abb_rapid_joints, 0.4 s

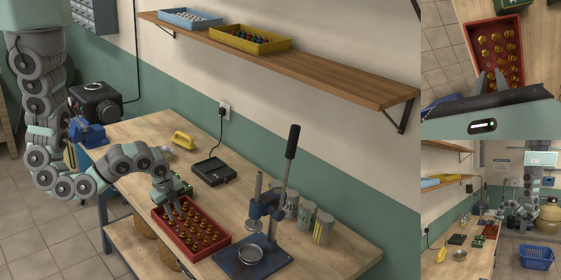R joints -45 -1 15 35 43 -38 75, 318 316 981, 0 26 -96, 0 96 26, 24. Torso joints 506. Base. Camera 1263 -254 1906, -69 53 -49, 59 81 3
MoveAbsJ [-44.5,-1.3,14.6,34.9,43.3,-37.8,75.2], vmax, fine, tool0;
g_MoveTo 23.5;
Set_torso [506.0];
Set_base [0.0,0.0,0.0];

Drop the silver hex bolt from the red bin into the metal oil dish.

MoveAbsJ [-55.4,1.3,19.7,32.9,50.7,-39.4,86.3], vmax, fine, tool0;
